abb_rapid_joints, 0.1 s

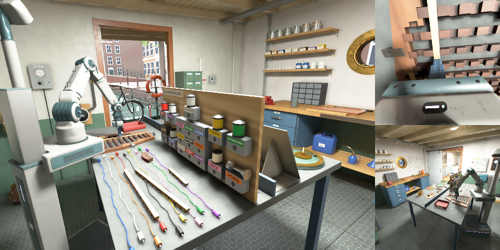R joints -36 43 -24 118 37 27 11, 480 122 893, -1 -1 -100, -45 -89 1, 0. Torso joints 612. Base. Camera -473 -1106 1348, 82 51 -25, 53 -85 -2
MoveAbsJ [-35.9,43.0,-23.7,118.1,37.1,26.8,10.9], vmax, fine, tool0;
g_MoveTo 0.0;
Set_torso [611.6];
Set_base [0.0,0.0,0.0];

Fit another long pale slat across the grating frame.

MoveAbsJ [-36.4,42.2,-24.4,118.2,36.6,27.5,11.4], vmax, fine, tool0;
g_MoveTo 0.5;
